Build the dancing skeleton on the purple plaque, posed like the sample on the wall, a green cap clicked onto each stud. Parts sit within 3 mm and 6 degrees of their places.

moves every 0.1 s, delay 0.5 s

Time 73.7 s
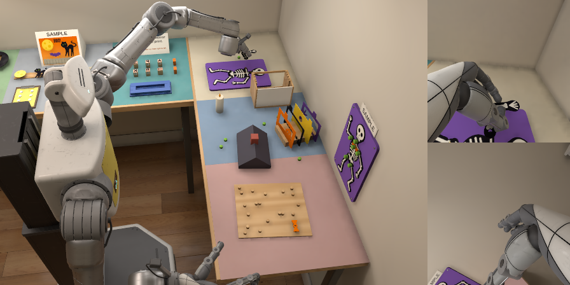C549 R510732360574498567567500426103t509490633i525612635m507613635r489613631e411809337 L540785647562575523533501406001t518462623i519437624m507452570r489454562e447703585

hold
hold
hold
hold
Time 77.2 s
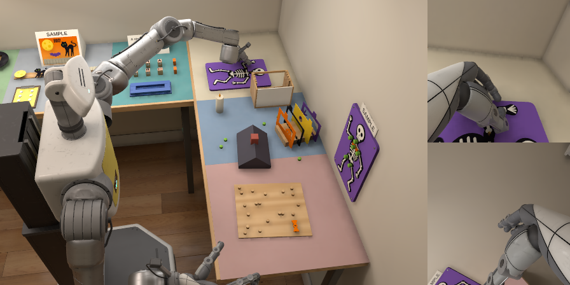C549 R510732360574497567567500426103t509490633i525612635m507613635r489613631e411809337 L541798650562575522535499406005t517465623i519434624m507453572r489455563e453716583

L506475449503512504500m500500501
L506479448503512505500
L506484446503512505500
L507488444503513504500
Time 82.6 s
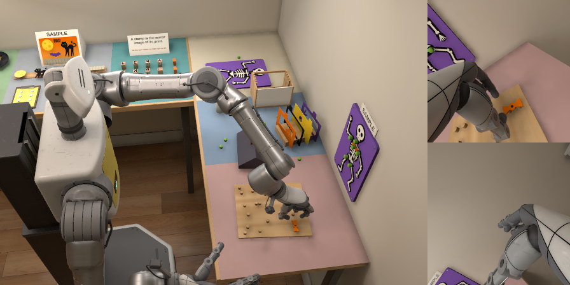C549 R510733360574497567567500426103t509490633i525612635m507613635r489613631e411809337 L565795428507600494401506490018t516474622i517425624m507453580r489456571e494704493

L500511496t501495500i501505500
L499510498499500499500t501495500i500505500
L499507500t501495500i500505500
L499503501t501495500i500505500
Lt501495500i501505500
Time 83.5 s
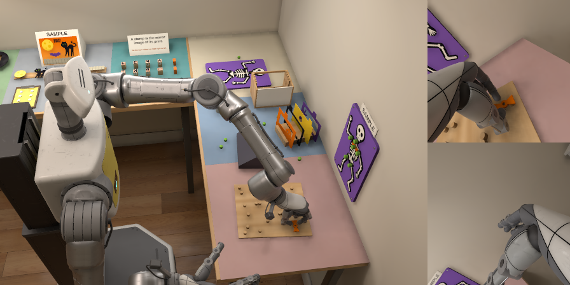C549 R510733360574497567567500426103t509490633i525612635m507613635r489613631e411809337 L566802426507599493401507491005t517465622i518434624m507453580r489456571e494709491

Lt500496498i500504497m500500499r500500499
L499498501t501495497i501506496m500500496r500500497
L499493501i501505498
L498487501t500496499i500503499m500500496r500500497
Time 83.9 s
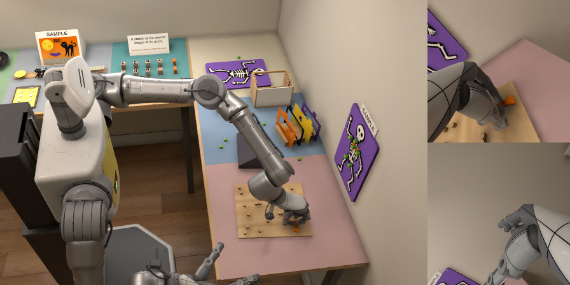C549 R510733360574497567567500426103t509490633i525612635m507613635r489613631e411809337 L566802426507599493401507491000t518460623i519438625m507453580r489456571e494709491

L498479502m500500497r500500497
L498471503r500499497
L498460506t500497499i501504498
L497453509
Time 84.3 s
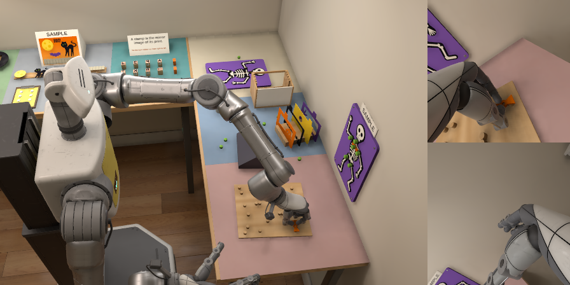C549 R510733360574497567567500426103t509490633i525612635m507613635r489613631e411809337 L566801426507599493401507491000t518460622i519438624m507453578r489456569e494709491

L496448514
L494448519
L493448524t500496498m500500499
L493451527t500496498i500505498
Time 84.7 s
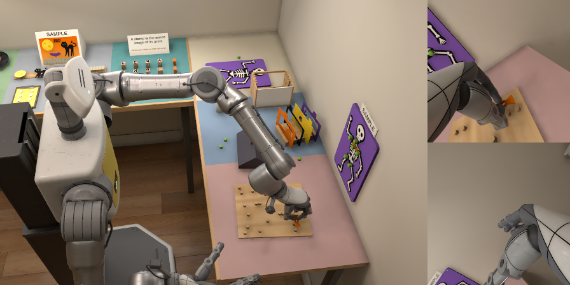C549 R510733360574497567567500426103t509490633i525612635m507613635r489613631e411809337 L566792427508599493401507491000t518459623i519438624m507453574r489456565e494704493

L492452531t500495498m500499498r500499499
L491456534t500495498i501506497m500499498r500499498
L491463535t500495498m500499498e485478530
L492470532t500495498m500500498r500500498
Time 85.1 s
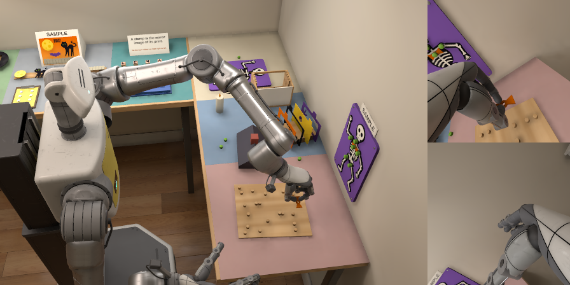C549 R510733360574497567567500426103t509490633i525612635m507613635r489613631e411809337 L564771433508599493401507491000t518460623i519438624m507453574r489455565e491690501

L493480525t500494498
L495489518t500495499i501505498
L497495510t500496499i501503498m500500501r500500501
Lt500496499m500500502
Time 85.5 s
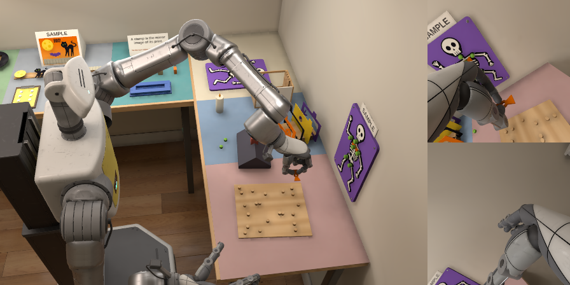C549 R510733360574497567567500426103t509490633i525612635m507613635r489613631e411809337 L561752446508599492401507491000t518460622i519438624m507452572r489454564e485678515

Lt500497498r500501502
Lt500497499m500500502
B500501500
B503507502
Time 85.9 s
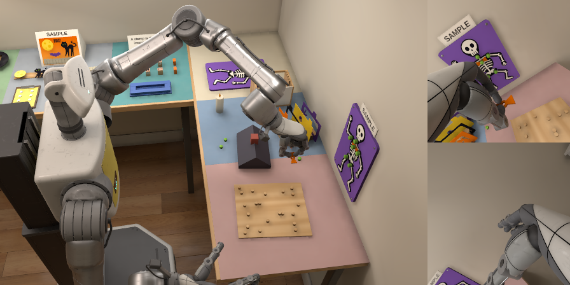C549 R510733360574497567567500426103t509490633i525612635m507613635r489613631e411809337 L559745455508599493401507491000t518460623i519438624m507452570r489455562e480672524

B509519505
L500500504500500500500 B515532508
L501501507 B520543510
B524551512
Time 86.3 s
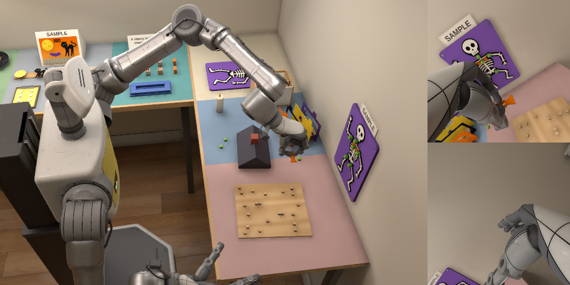C549 R510733360574497567567500426103t509490633i525612635m507613635r489613631e411808337 L559745455507599493401507491000t518460623i519438624m507452572r489456564e480672525

Lt500496498i500503499r500500501 B526555513
B526556514
Lt500496498 B524552513
Lt500496499i501504499 B521544511
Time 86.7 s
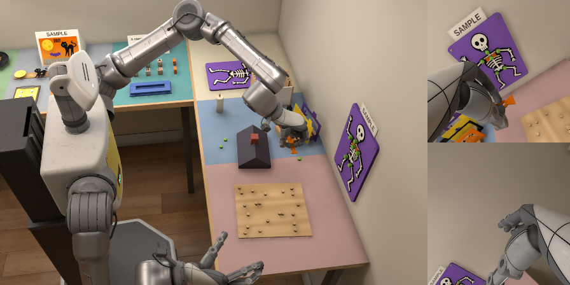C549 R514733371573497568568500427103t509490633i525612635m507613635r489613631e414808345 L562745468508600494401507490000t518460623i519438624m507452573r489456564e481672534

Lt500496499 B516534508
Lt500496499r500500499 B510521505
Lt500496499
Lt499497499m500500499
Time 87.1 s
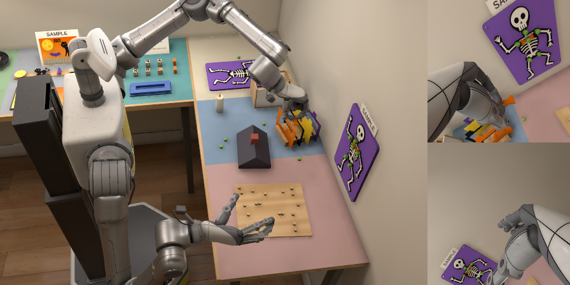C549 R523733401570498571571500430103t509490633i525612635m507613635r489613631e424808370 L567745500508599493401507486000t518460622i519438624m507452573r489456565e484672561

Lt499497499m500501500
Lt499497499i500504498r500500501
Lt500497499m500500501
Lt499497498
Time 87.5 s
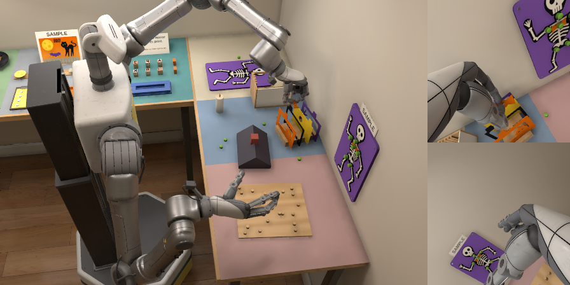C549 R528732418569498572572500431103t509490633i525612635m507613635r489613631e430809387 L570745517508599493402507484000t518459623i519438625m507452573r489456565e485672579

hold
hold
hold
hold
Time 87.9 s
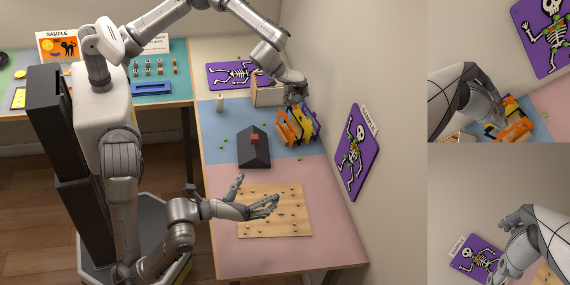C549 R528733416569497572572500431103t509490633i525612635m507613635r489613631e430808387 L570745515508599494402507484000t518459623i519438624m507453573r489456565e486672579

L497499507
L494499515
L491500526
L488500536
